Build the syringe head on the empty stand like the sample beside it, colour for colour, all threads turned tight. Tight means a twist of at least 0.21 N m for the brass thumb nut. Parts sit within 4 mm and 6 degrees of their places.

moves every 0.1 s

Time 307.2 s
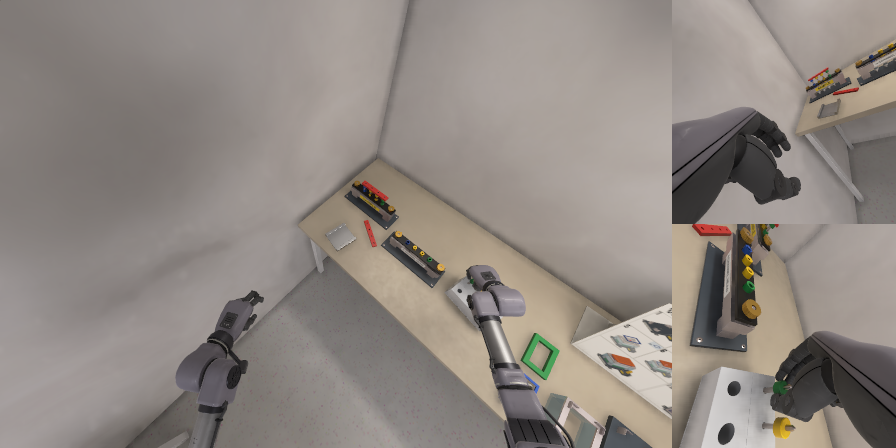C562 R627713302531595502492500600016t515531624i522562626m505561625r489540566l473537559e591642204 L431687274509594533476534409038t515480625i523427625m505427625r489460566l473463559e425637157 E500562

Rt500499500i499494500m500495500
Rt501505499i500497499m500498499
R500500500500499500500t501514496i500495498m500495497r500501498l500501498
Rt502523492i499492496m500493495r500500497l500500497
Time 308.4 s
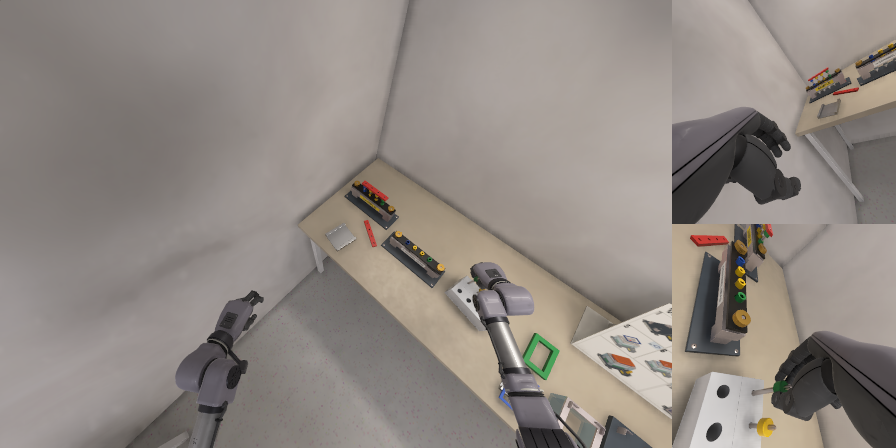C562 R626704302531595503492500600012t515533624i522560625m505559625r488541558l473538554e596639200 L431687274509594533476534409038t515480625i523427625m505427625r489460566l473463559e425637157 E500562

R500470500
R500479500r500501499l500501499
R500489500
hold
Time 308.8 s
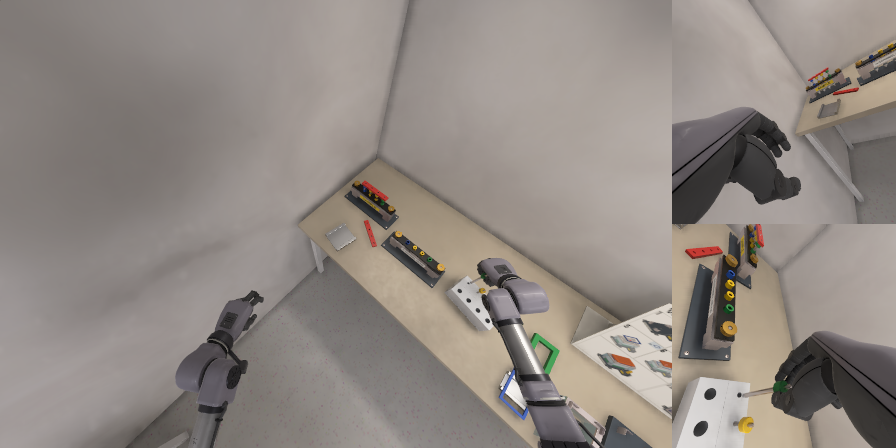C562 R627694302531595502492500600012t515533624i522560625m505559625r488542556l473539552e601635198 L431687274509594533476534409038t515480625i523427625m505427625r489460566l473463559e425637157 E500562

Rr500501500l500501499
hold
R498499501
R492493505500497500500
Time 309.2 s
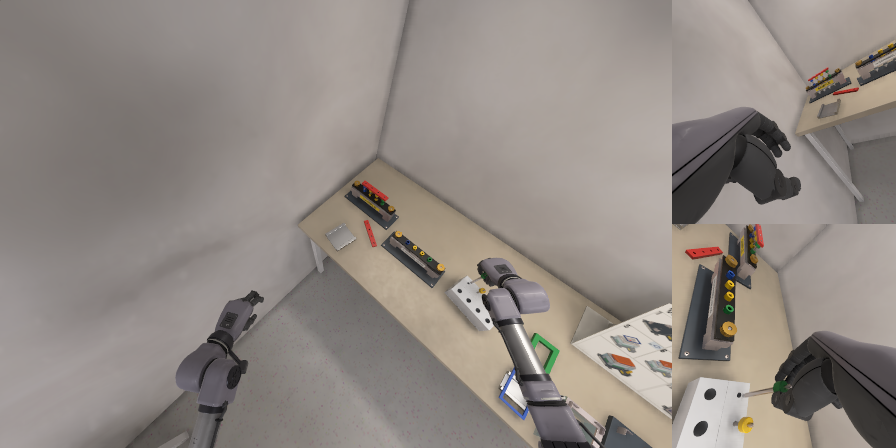C562 R626694302531595502491500600012t515533624i522560625m505559625r488543556l472540551e601636198 L431687274509594533476534409038t515480625i523427625m505427625r489460566l473463559e425637157 E500562

R483485510500493500500
R472478517500489500500
R463473522500485500500
R457478525500482500500
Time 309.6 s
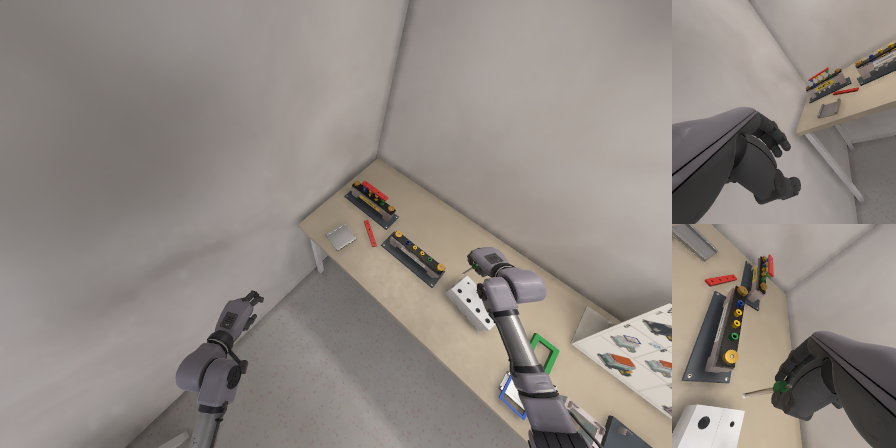C562 R614685309530595508474500597012t515533624i522560625m505559625r488543556l472540551e599637201 L431687274509594533476534409038t515480625i523427625m505427625r489460566l473463559e426637157 E500562

R454485527500480500500
R452497528500480500500
R455506527500482500500
R463512521500485501500
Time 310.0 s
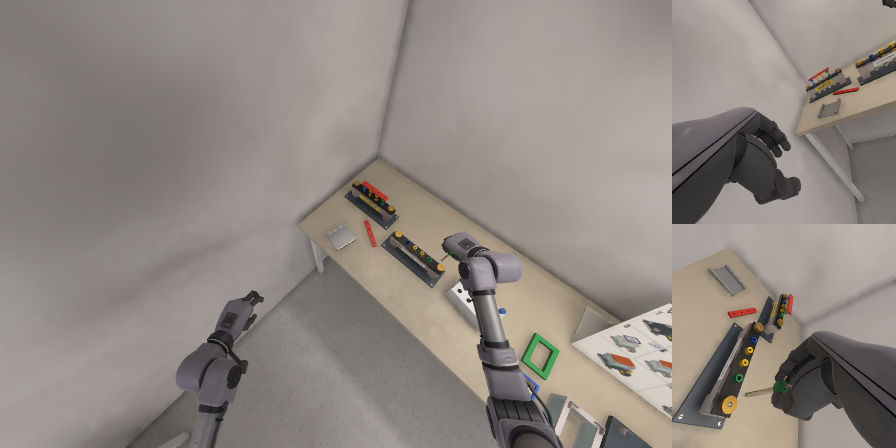C562 R594684321527595516449500586012t515533624i522560625m505559625r488543556l472540551e586644213 L431687274509594533476534409038t515480625i523427625m505427625r489460566l473463559e426637157 E500562

R474511515500489501500
R487507508500494500500
R496502503
R500500500
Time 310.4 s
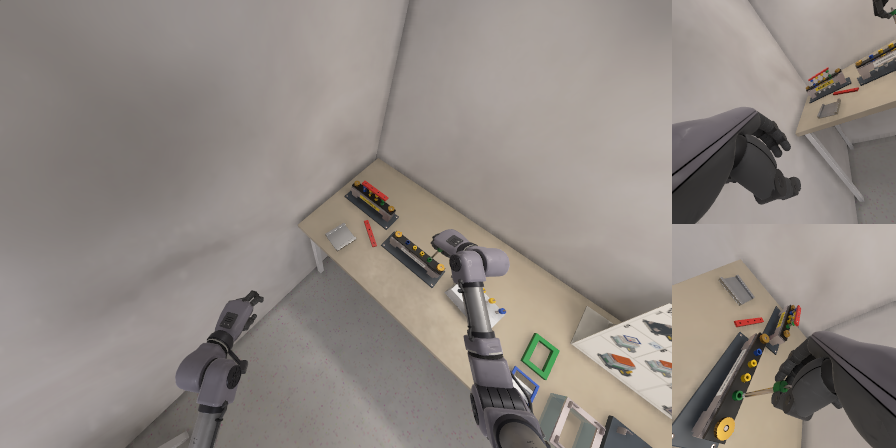C562 R589687324526595518442500582012t515533624i522560625m505559625r488543556l472540551e580646218 L431687274509594533476534409038t515480625i523427625m505427625r489460566l473463559e426637157 E500562

hold
hold
R500501499500500501500
R501502499
R501504499500500502500
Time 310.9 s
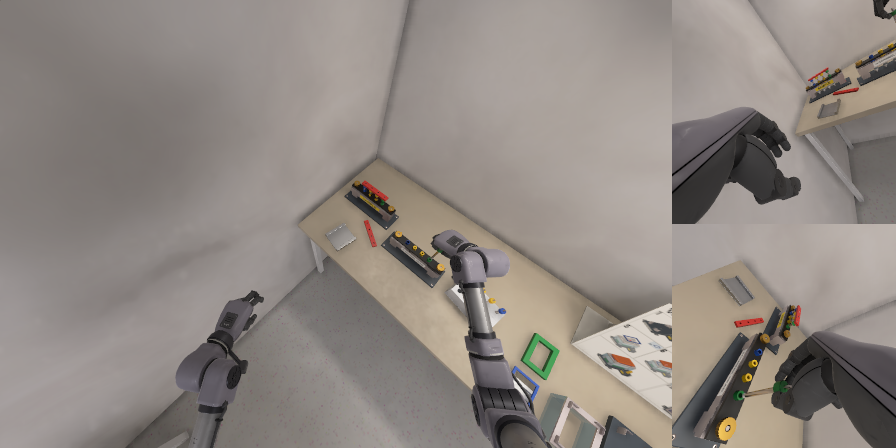C562 R589688324525595518442500582012t515533624i522560625m505559625r488543556l472540551e580645218 L431687274509594533476534409038t515480625i523427625m505427625r489460566l473463559e425637157 E500562

R501505499
R501507499
R500509500500500501500
R500514501
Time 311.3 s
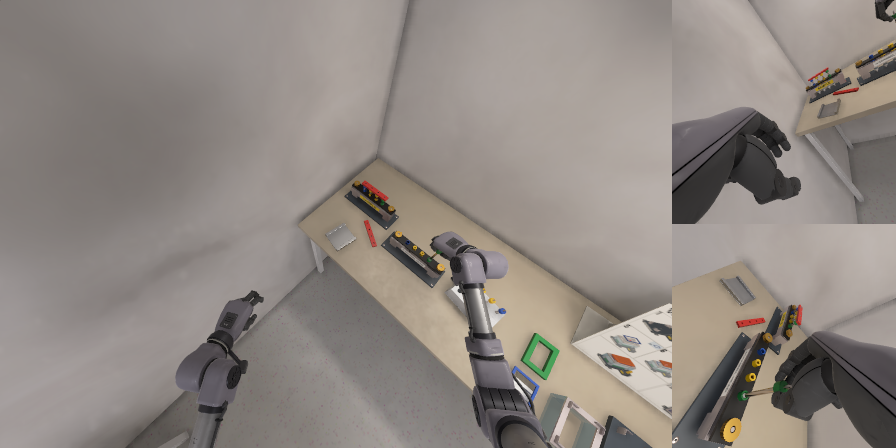C562 R589691324523596518443498582012t515533624i522560625m505559625r488543556l472540551e580645217 L431687274509594533476534409038t515480625i523427625m505427625r489460566l473463559e425637157 E500562

R500519500
R499522500
R499523500
R500523500
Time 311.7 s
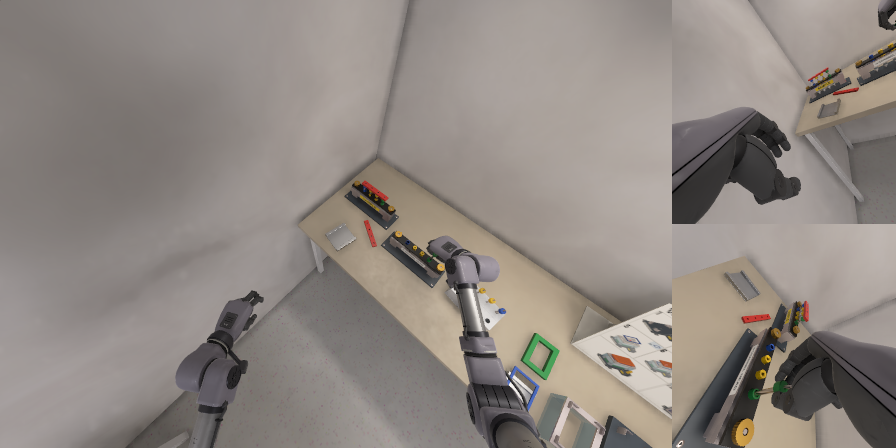C562 R589700324523596518442498582012t515533624i522560625m505559625r488543556l472540551e578646218 L431687274509594533476534409038t515480625i523427625m505427625r489460566l473463559e426637157 E500562

R500522500
R500517500
R500511500
R500505500
